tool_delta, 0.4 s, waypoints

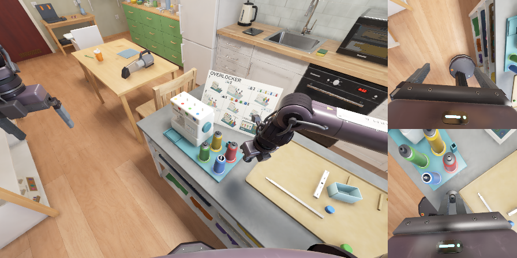R 216 530 322, -6 98 20, 97 1 25, 15. L -421 333 293, 0 100 -4, 92 1 38, 110. Base. Head -6 48. Camera 729, 0 75 66, 100 0 0

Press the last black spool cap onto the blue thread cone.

R548426517505500473485 L500499500 B500500500
